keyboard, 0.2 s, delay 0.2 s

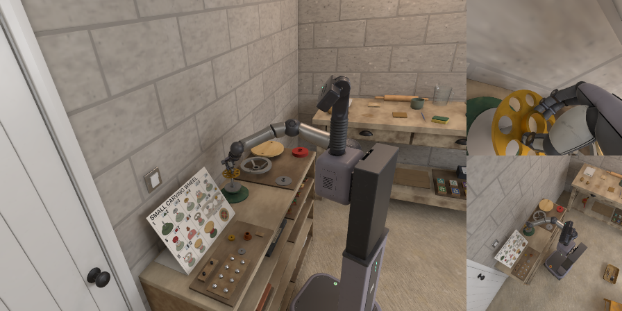R -102 815 1360, 0 100 1, -42 -1 91, 27, tips 13 19 105, 20 58 106, 5 59 105, -8 35 47. Base. Camera 976, -5 47 88, 99 11 0

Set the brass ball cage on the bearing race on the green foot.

> f18 x15
